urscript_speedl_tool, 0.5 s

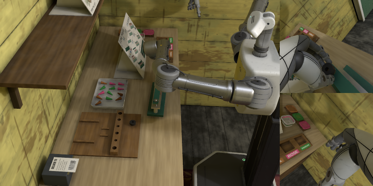R 343 857 1952, 0 100 0, -31 0 95, 104, tips 9 -10 133, 25 112 135, 7 113 135, -11 113 131. L 116 1069 1591, -1 100 -1, -44 -1 -90, 25, tips 15 -30 134, 26 -71 136, 7 -72 136, -11 -43 66. Base. Camera 1189, 0 61 79, 100 0 0

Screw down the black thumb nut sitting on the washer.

speedl(in_tool([0.000, 0.002, 0.001, 0.00, 0.00, 0.00]), a=5) # right
rq_move(0) # right
set_thumb([0.000, 0.000, 0.000]) # right
set_index([0.000, 0.000, 0.000]) # right
set_middle([0.000, 0.000, 0.000]) # right
set_ring([0.000, 0.000, 0.000]) # right
speedl(in_tool([-0.001, -0.002, -0.001, 0.01, -0.01, 0.98]), a=5) # left
rq_move(230) # left
set_thumb([0.000, 0.000, 0.000]) # left
set_index([0.000, 0.000, 0.000]) # left
set_middle([0.000, 0.000, 0.000]) # left
set_ring([0.000, -0.004, -0.009]) # left
set_base([0.000, 0.000, 0.000])
